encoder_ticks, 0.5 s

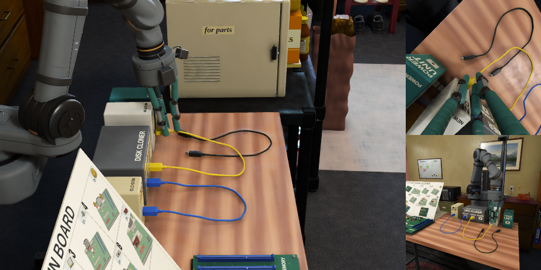R joints 14 -66 12 124 -23 45 139, 433 183 905, 15 0 -99, 99 0 15, 21. Torso joints 690. Camera 544 -1189 1727, -2 85 -52, 100 1 -2
2207,1298,2185,3460,1786,2561,3627,21,690

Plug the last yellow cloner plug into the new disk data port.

2197,1283,2169,3480,1810,2591,3627,0,690
